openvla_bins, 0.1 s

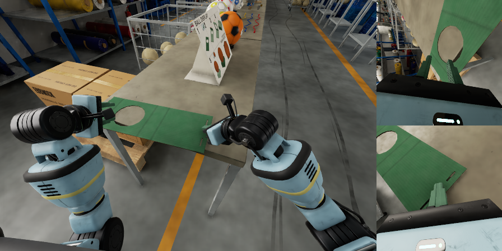R 64 12 514, -43 1 90, 81 -43 39, 0. L -265 -47 489, 9 -22 97, -8 97 23, 38. Base. Camera 1204, 0 -68 -74

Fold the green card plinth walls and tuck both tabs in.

132 125 131 128 128 128 0 128 128 128 128 128 128 88 124 131 128
